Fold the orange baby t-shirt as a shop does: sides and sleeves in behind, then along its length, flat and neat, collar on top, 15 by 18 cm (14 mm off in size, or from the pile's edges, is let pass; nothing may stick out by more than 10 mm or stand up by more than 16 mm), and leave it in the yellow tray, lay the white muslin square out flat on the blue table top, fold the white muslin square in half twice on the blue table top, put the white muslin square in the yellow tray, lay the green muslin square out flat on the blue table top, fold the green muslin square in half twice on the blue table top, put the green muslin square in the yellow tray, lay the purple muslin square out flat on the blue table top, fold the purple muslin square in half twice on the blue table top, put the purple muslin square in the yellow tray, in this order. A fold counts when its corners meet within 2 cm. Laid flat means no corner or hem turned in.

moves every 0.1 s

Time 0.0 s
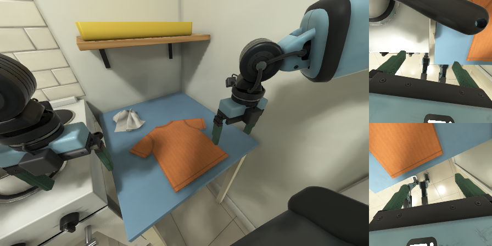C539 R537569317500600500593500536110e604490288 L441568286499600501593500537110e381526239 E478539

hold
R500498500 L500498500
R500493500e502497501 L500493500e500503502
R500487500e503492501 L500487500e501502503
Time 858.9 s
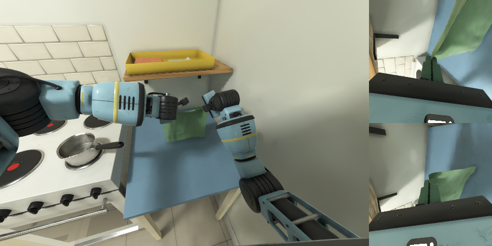C540 R527588390481562576546575451002e558600289 L473582375476556579514583446002e421529298 E497540

R495493518 L496492518502500500500
R496494515502500501500 L496493515503500500500e503498500
R497495512502500501500 L496494513
R498497507 L498496508
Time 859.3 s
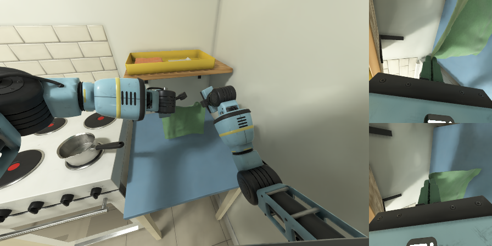C540 R525586398480559578544577454002e557595292 L471579383476553581514585449002e422528299 E497540

R499500502
hold
hold
hold
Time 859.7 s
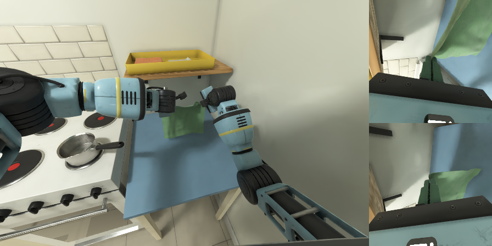C540 R525586398480559578544577454002e556595293 L471579383476553581514585448002e422529299 E497540

hold
R500500500
hold
hold
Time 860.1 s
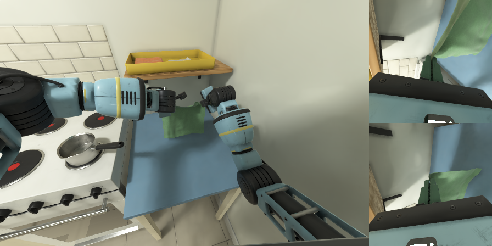C540 R525586398480559578544577454002e556595293 L471579383476553581514585448002e422529299 E497540

hold
hold
hold
hold
hold
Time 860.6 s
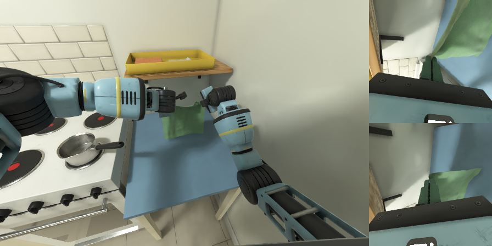C540 R525586398480559578544577454002e556595293 L471579383476553581514585448002e422529299 E497540

hold
hold
hold
hold
hold
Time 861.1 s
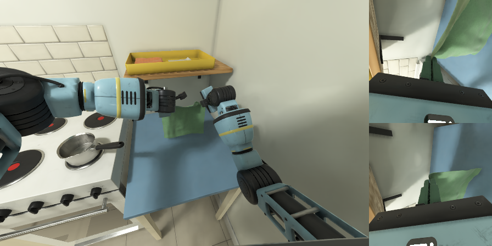C540 R525586398480559578544577454002e556595293 L471579383476553581514585448002e422529299 E497540

R501505498 L501504497
R501509495499500499500 L501509494499501500500
R502513492 L502513492
R502512491498500499500e506509494 L502512491499500500500
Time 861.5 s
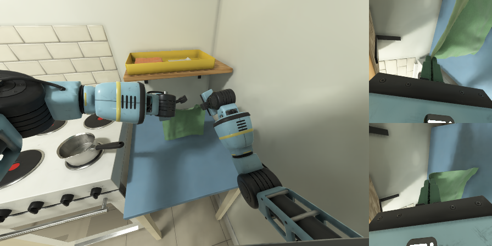C540 R526590395481560578545576453002e557597291 L472583380476554581513584447002e421530299 E497540

R503513489498499499500 L503513488498499500500
R504512487498499499500 L504513485497499500500
R504512484497499499500 L505512482496500499500
R505512481496500498500 L505512479496499499500e501499500
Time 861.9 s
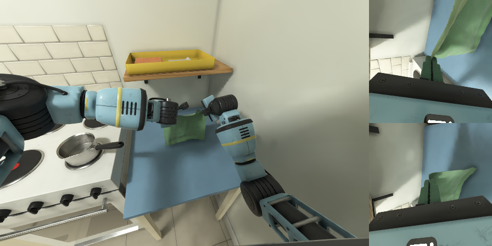C540 R527595389481563575547573450002e559602287 L473588373476558578514581444002e421531299 E497540

R506512478496500498500 L505512477496499500500
R506513477496499498500 L506513476496499500500
R506515477495499498500 L506516476495499499500
R505517478495499497500 L506518477495500499500
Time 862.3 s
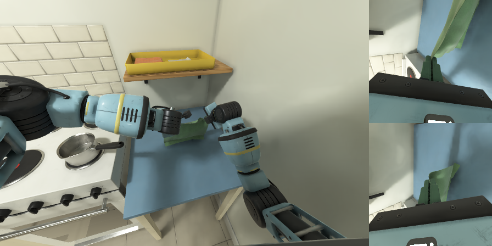C540 R530601379482568571549568446002e562607282 L476594363476563574516577439002e421532299 E497540

R505519479496498497500 L506521478495501498500
R506521479496498497500 L506523477495501498500
R506523479495498497500 L506524477495500498500e502509502
R506523478495498497500 L506524476496500499500e503509502
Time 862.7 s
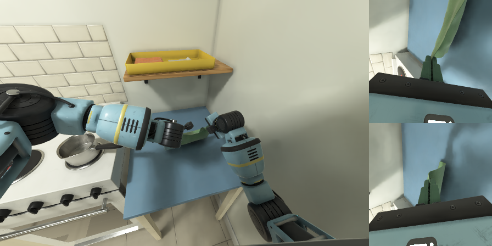C540 R532609371483573566554563444002e565613276 L478603355478568570517573434002e421536300 E497540

R506523477496497497500 L506525475496501498500e501511501
R506522477496497497500 L506525475496501498500
R506522477496498497500 L506525476496501498500
R505523477496498497500 L507525476496501499500
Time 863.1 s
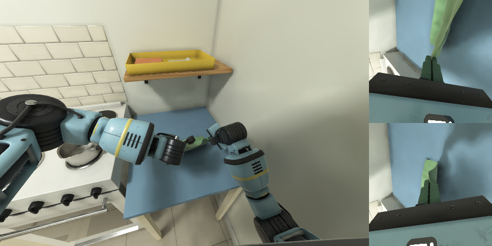C540 R535620360484578561559557443002e568618268 L481615343481573566518568429002e422542301 E497540

R506522478497498497500e512510482 L506524476496501498500
R506522478497497497500 L506524475496501498500
R506521478497497497500 L506523476496501498500
R506518478497498498500 L506522476497500498500e507513501
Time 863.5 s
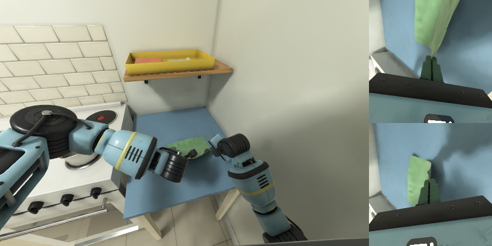C540 R537629351485581557563552443002e573622259 L484625333484577562519564425002e423549301 E497540

R506518477497498498500 L506521476497500499500
R506517477497498498500 L506519476497501499500
R506515478498498498500 L506517477497501499500
R505513479498498498500 L505517477498500499500
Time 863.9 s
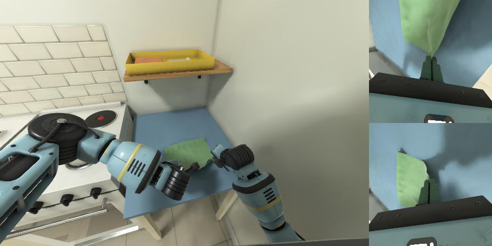C540 R539635342486583554566549443002e577625251 L486632324485579559519561423002e426554301 E497540

R505512480498498498500 L506515479498500499500
R505511481498498498500 L506514480498501499500
R505510482498498498500 L505513481498501498500e506509499
R504509483498499498500 L504511482
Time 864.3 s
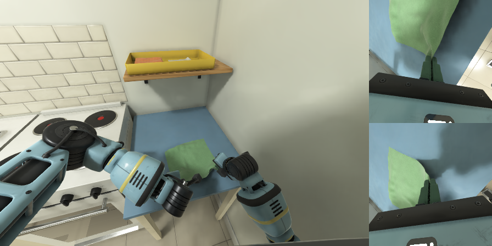C540 R542640333487585551569545444002e580627243 L488639314488581557520559421002e429560301 E497540

R504509484498499498500 L504510484499500499500
R504508486498498499500 L504510485499500499500
R503506488498498499500 L503507487499501499500
R502504490 L503506489
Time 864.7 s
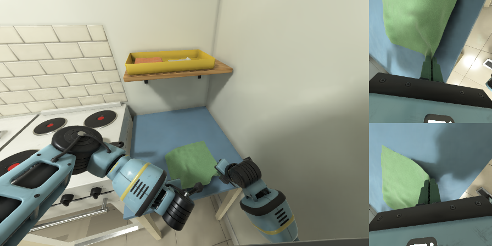C540 R543643327487586549571542444002e582627238 L490643308489582556520557421002e431564300 E497540

R501503493499499499500 L501504494
hold
L500500500
hold
hold
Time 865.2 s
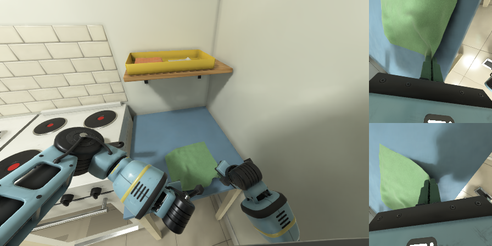C540 R543644326488587548572541444002e583627237 L490643307489582556520557421002e432565300 E497540

R500497503501501500500 L500496503
R499495506502501501500 L499493506
R498493508502501501500 L498490508501499501500
R498492509501501501500e500498509 L497489509502499501500
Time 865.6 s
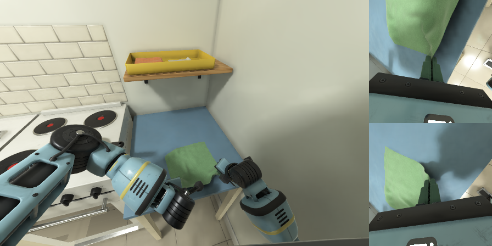C540 R543641329487585550571543444002e582627238 L490640310488581557520558421002e431563300 E497540

R498490510502501501500 L498487511
R497490510502501501500 L497486512501500501500
R496489511502502502500 L497484513502500502500
R497488513503502502500 L497483514503499502500e498485502
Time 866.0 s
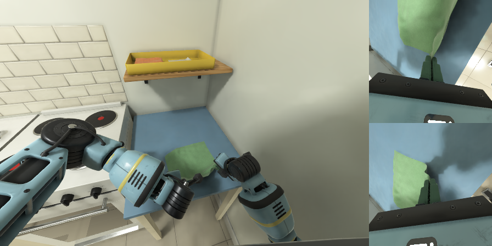C540 R542638333487584552569546444002e581627243 L488635314487580559519560422002e429558301 E497540

R497487514503502502500 L496481515e497483502
R497486514503502502500 L496480517502499501500
R496486515503501502500 L496480518503499502500
R496485516503501502500 L495478519504499502500
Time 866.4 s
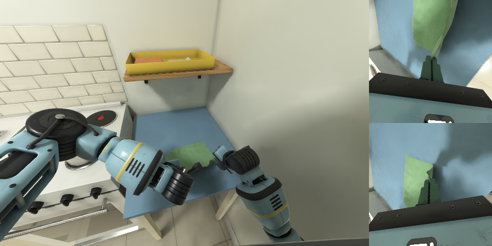C540 R540631338485581557566551445002e579626248 L487626321484577562519564425002e428551302 E497540

R496485517503502502500 L495477520504500502500
R495485517503502502500 L495476522504500502500
R495485517503502502500 L496476522504499502500
R495484518503502502500 L496475523504499501500e497481499
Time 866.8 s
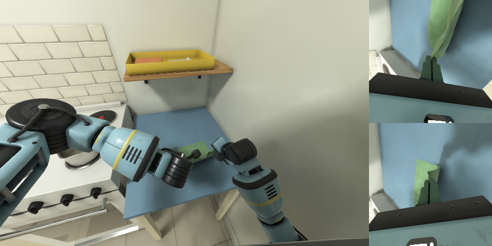C540 R538624347485578561563555445002e575624254 L485615331481573566518569430002e425545301 E497540

R494484518503502502500 L495474524504499502500
R494485518503502502500 L494474524504499502500
R494485517503502502500 L495475524505499502500
R495485517502501502500 L495476524505500501500
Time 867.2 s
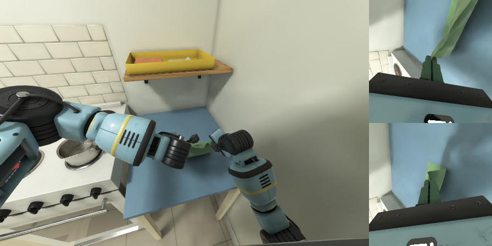C540 R536617354484575564559559446002e571622261 L483604341479568571517574434002e424537301 E497540

R495486516502501502500 L495477524505500501500
R495486516503502502500 L495477524505500501500
R495487515503502502500 L495479524504500502500
R496488515503501502500 L495480523504500501500e498487497
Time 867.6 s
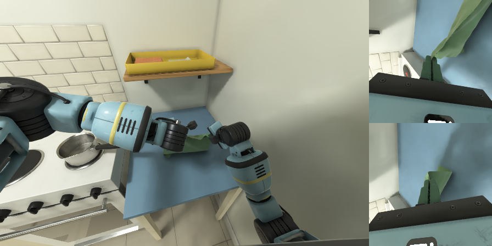C540 R534612361483572567556563447002e568619267 L480594352477563574515578439002e422533300 E497540

R496488514502501502500 L496482522504500501500
R496489513502501502500 L496482522504500501500
R496490512502501502500 L496485521503500501500
R496491511502501501500 L495485520503500501500
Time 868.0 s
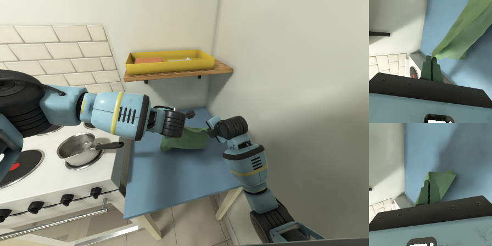C540 R532607367482570570554566448002e566616271 L478587361476559577514581443002e422530299 E497540

R496491510502501501500 L496486518503500500500
R497492509502501501500 L497487517503500500500
R497493509 L497489515
R497494508501500501500 L497490514502500501500
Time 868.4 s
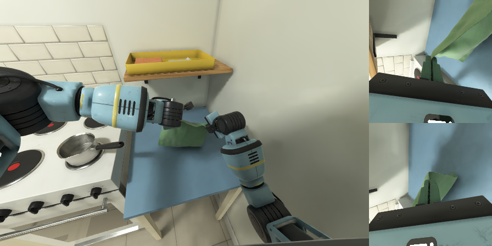C540 R530604371482568571553568448002e564614274 L477582368476556579514583446002e422528299 E497540

R498495506501500501500 L497492512
R499495505501500501500e502497504 L498493510502500500500
R499497503
L500499502
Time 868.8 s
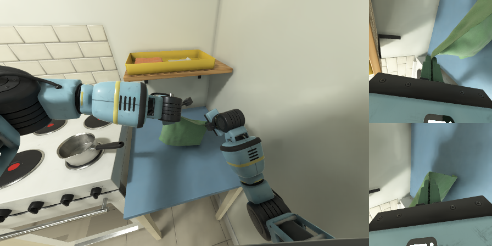C540 R530603372482567572552569449002e564613276 L476580371476554580514584447002e422528299 E497540

L500500500
hold
hold
hold
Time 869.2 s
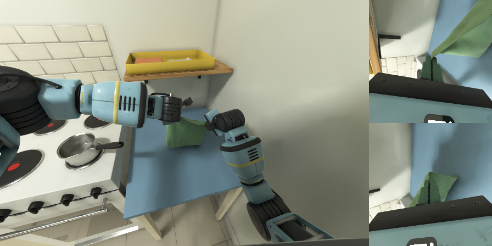C540 R530603372482567572552569449002e564613276 L476579371476554580514584447002e422528299 E497540

hold
hold
hold
hold
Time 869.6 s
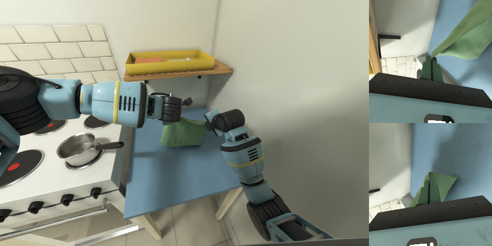C540 R530603372482567572552569449002e564613276 L476580371476554580514584447002e422528299 E497540

hold
hold
hold
hold
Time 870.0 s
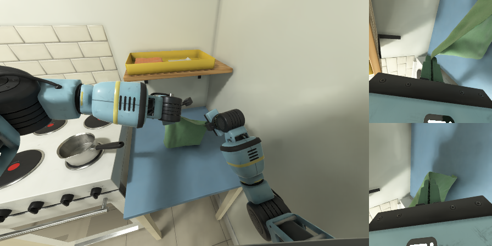C540 R530603372482567572552569449002e564613276 L476580371476554580514584447002e422528299 E497540

hold
hold
hold
hold
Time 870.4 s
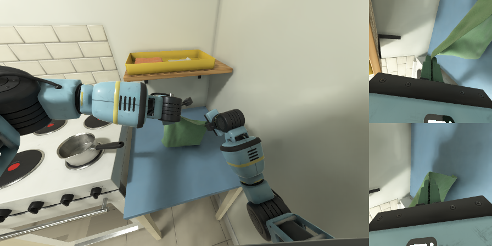C540 R530603372482567572552569449002e564613276 L476580371476554580514584447002e422528299 E497540

hold
hold
hold
hold
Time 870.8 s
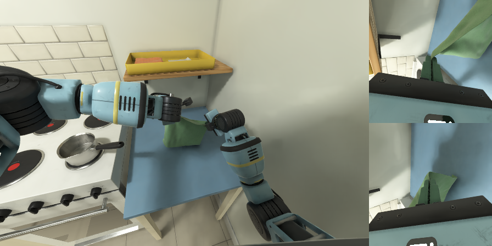C540 R530603372482567572552569449002e564613276 L476580371476554580514584447002e422528299 E497540

hold
hold
hold
hold
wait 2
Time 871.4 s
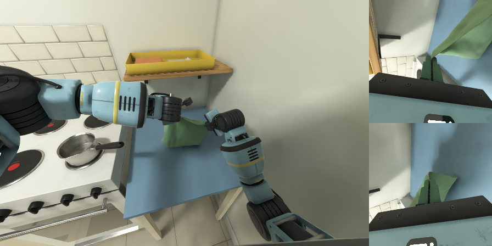C540 R530603372482567572552569449002e564613276 L476580371476554580514584447002e422528299 E497540

hold
hold
hold
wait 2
R500498501 L499502500
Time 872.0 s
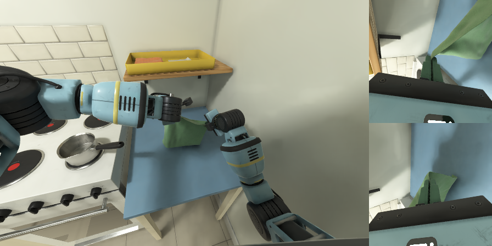C540 R530603372482567572552569449002e564613276 L476580371476554580514584447002e422528299 E497540

R500496503501501501500 L498503499
R501494504 L498505499499500500500
R501492505502501501500 L497505499
R501491505 L497505499
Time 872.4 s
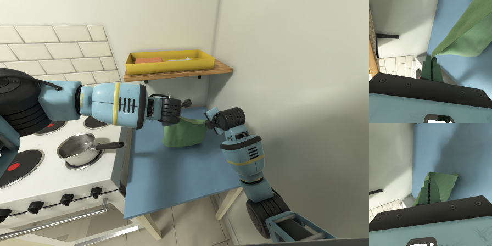C540 R530600374482566573551570450002e564612277 L475581371476555580514583447002e421529299 E497540

R501492505501500501500 L497505498499500500500e497499499
R501493504501500501500 L497505499e498498499
R501495503 L498503499
L499502499
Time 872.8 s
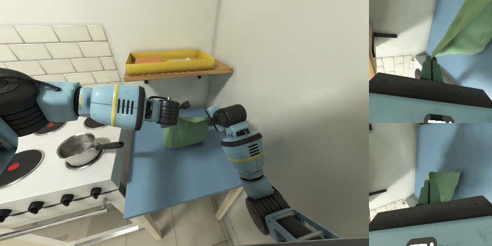C540 R531597376481565574550571451002e563610279 L474583370476556579514583446002e420529298 E497540

hold
hold
hold
hold
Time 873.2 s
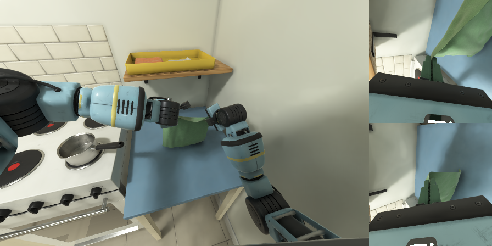C540 R531597376481565574550571451002e563610279 L474583370476556579514583446002e420529298 E497540

hold
hold
hold
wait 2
R501501498 L501502497
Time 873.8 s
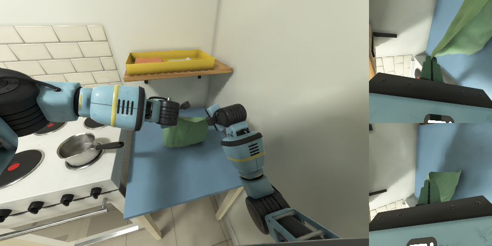C540 R531597376481565574550571451002e563610279 L474583370476556579514583446002e420529298 E497540

R501502496 L502504493499500500500
R502502494499500499500 L502506490
R502502493 L503506489499500499500
R502503492498499499500 L503506488498500499500
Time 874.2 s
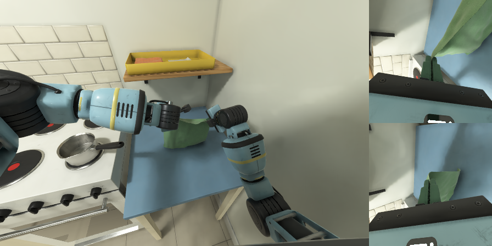C540 R531598374482565574550570450002e564611278 L475586366476557579514582445002e420529299 E497540

R503504492498499499500 L503506486
R503503491 L504506485498500500500
R503504489498500499500 L505507484498500500500
R503505487 L505506482498500499500
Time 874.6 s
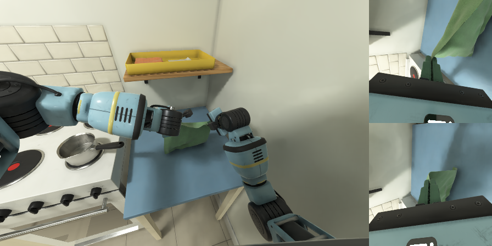C540 R532600369482567572552568449002e565613276 L477588360477559577514580442002e420530299 E497540

R503505487499499499500 L505506480497500499500e501498500
R504506486498499499500 L505507480497500500500e502498500
R504507486498499499500 L506508480497500500500e503501501
R504509486498499498500 L505512480497500499500e502504501
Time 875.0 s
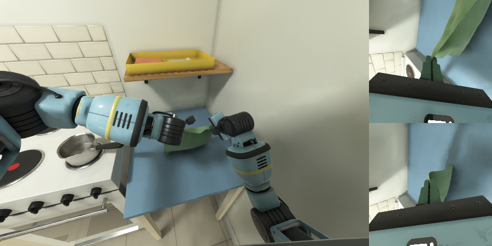C540 R534602364482569570553567448002e567615272 L479591352477563575515578439002e421530299 E497540

R504513485497499498500 L504516480496500499500
R503514485497498498500 L505518481497500499500
R504519484496498497500 L505522481496500498500
R504520484496498497500 L505524481496501498500
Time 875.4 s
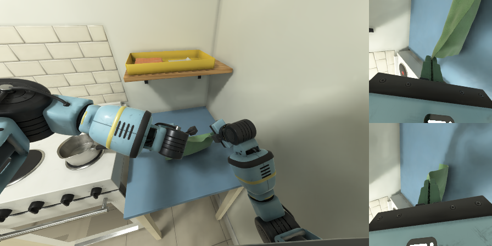C540 R535608358483572567557563447002e569619267 L481598344478566572516575436002e422534300 E497540

R504521484496498497500 L505525481496501499500
R504521484497498497500e511508485 L505526481496501499500
R505520484497498497500 L505525481496501498500e505512502
R504520485496498498500 L504524482496500498500
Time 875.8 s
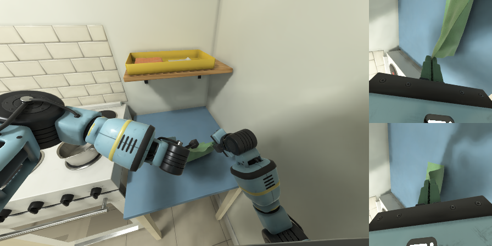C540 R537617350485577562561557445002e573622260 L483610335481571568517570431002e423540301 E497540

R503519485496498498500 L505523482497500498500
R504520486496499498500 L504525482496501498500
R504519486497499498500 L504524483496501498500
R503518486497498498500 L504523484497501499500
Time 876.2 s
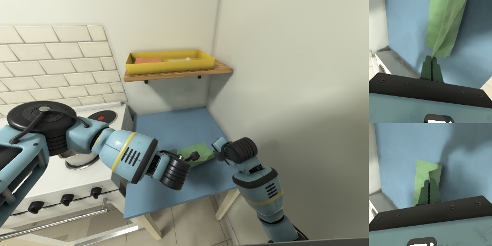C540 R539625345485580558564553444002e576624254 L485619329484575564518566428002e425547301 E497540

R503517486497498498500 L504523484497501499500
R504517487497499498500 L504522484497501498500
R504516487497499498500 L504520484497500498500e505512500
R503515487497498498500 L504519484497500499500
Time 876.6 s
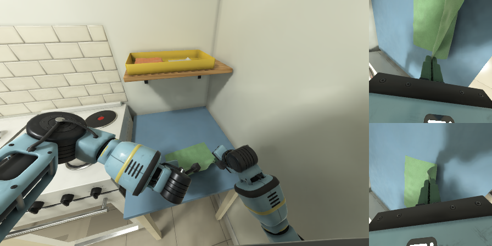C540 R540633338487583554567548443002e578626248 L487630321486578561519562424002e427554301 E497540

R503514487498498498500 L504517485497501499500
R503512487498498499500 L504516485498501499500
R503511487498499499500 L504514485498500499500
R504510487498499499500 L503513486498500499500
